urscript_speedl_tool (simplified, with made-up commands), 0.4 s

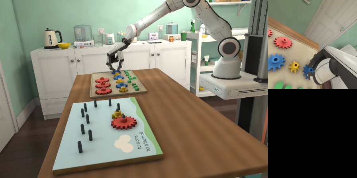R -142 311 1407, 0 100 0, -100 0 9, 13, tips 21 49 176, 34 83 178, 9 83 178, -14 57 91, -30 56 82. Base. Camera 348, -2 31 95, 100 5 0

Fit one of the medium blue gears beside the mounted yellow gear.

speedl(in_tool([0.012, -0.002, -0.083, 0.00, 0.00, 0.00]), a=5)
rq_move(254)
set_thumb([0.000, 0.000, 0.000])
set_index([0.000, -0.002, -0.001])
set_middle([0.000, 0.000, 0.000])
set_ring([-0.001, 0.001, -0.015])
set_little([0.000, 0.004, -0.010])
set_base([0.000, 0.000, 0.000])
